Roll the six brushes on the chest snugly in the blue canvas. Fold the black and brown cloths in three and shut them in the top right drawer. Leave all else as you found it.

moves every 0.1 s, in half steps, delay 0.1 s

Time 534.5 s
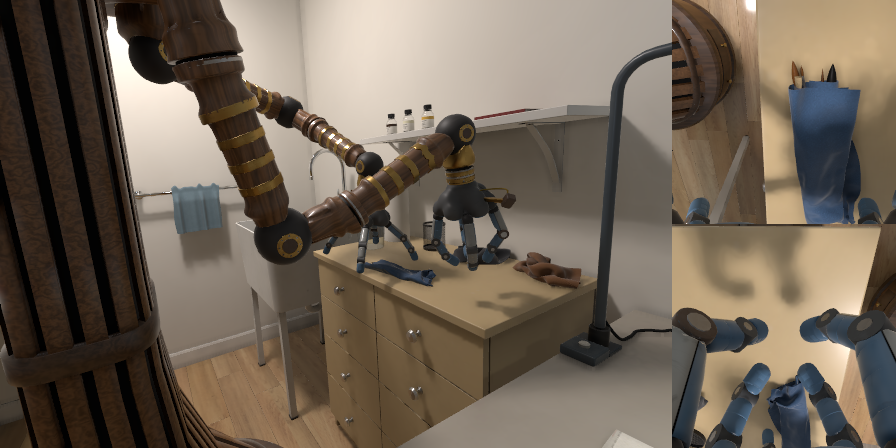C510 R575559440515599509404512527048t500466678i534500679m500534678r466500679e473532407 L522576505495600505526497596195t500637659i638500662m500362662r362500662e460454565

L499524498
L499524498
L501522498
L501516498
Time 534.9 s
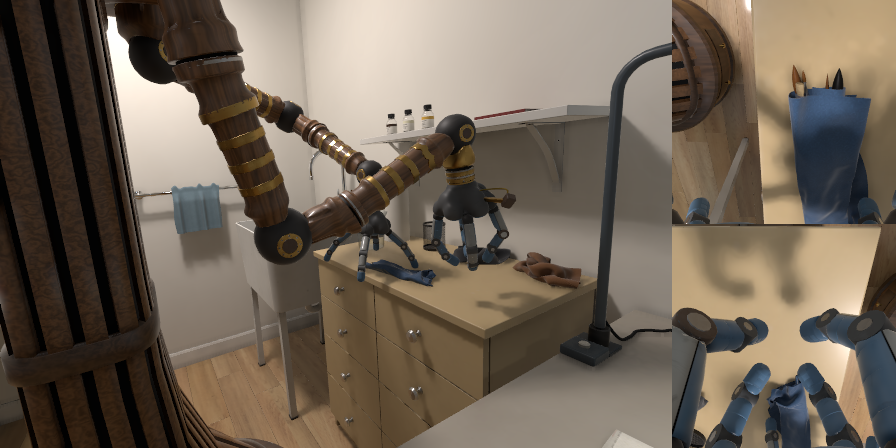C510 R575559440515599509404512527048t500466678i534500679m500534678r466500679e473532407 L522582505495600505526497596195t500637659i638500662m500362662r362500662e460458563

L499510498
hold
hold
L502498501
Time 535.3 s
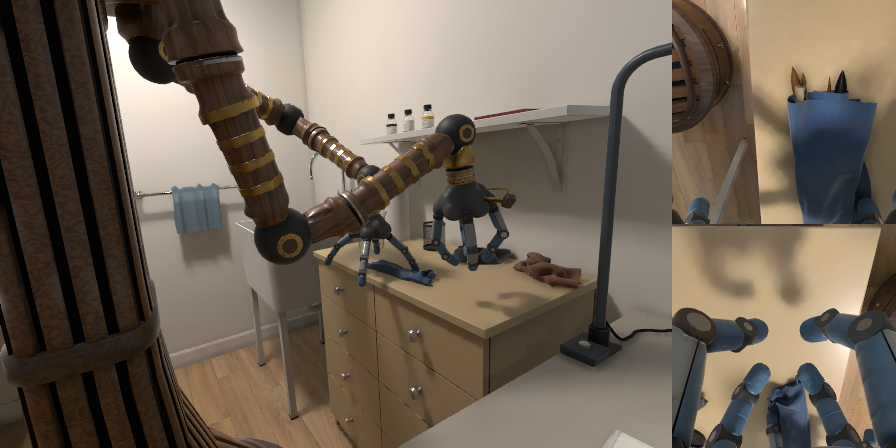C510 R575559440515599509404512527048t500466678i534500679m500534678r466500679e473532407 L522584505495600505526497596195t500637659i638500662m500362662r362500662e460459563

L506498502e510496493
L506498502
L505498504
L507500504
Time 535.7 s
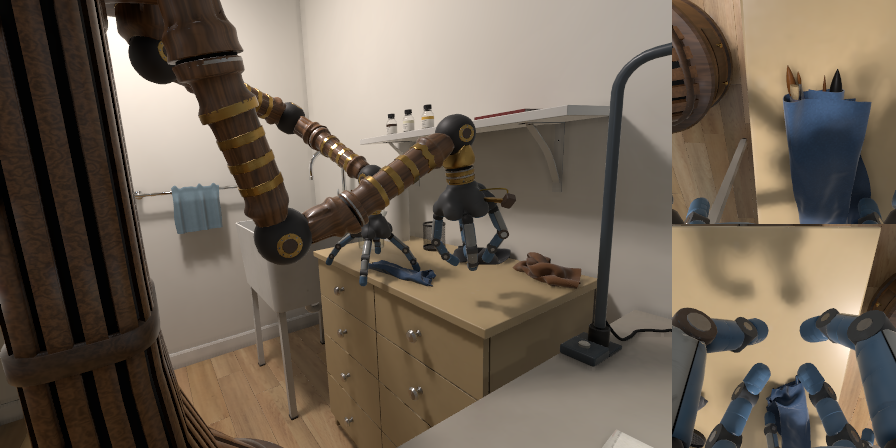C510 R575559440515599509404512527048t500466678i534500679m500534678r466500679e473532407 L523584506495600505526497596195t500637659i638500662m500362662r362500662e462458562

L507500504
L508498502
L508498502
L508498502
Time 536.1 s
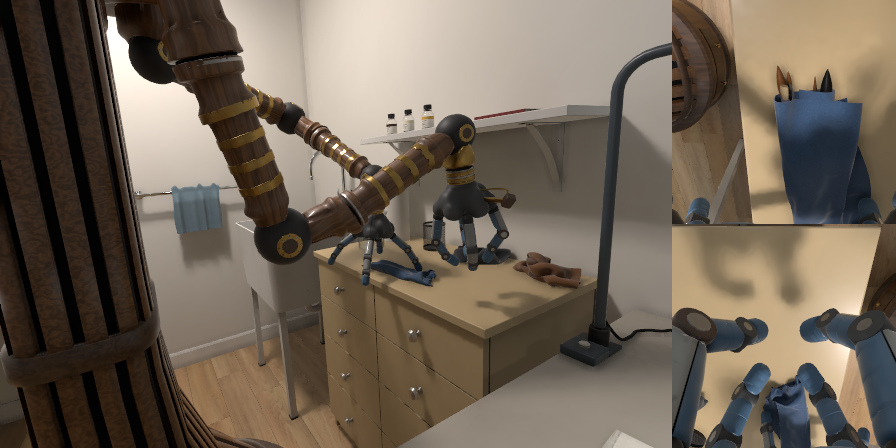C510 R575559440515599509404512527048t500466678i534500679m500534678r466500679e473532407 L525584507495600505526497596195t500637659i638500662m500362662r362500662e462458561

L506498502
L504500501
L502500501
hold
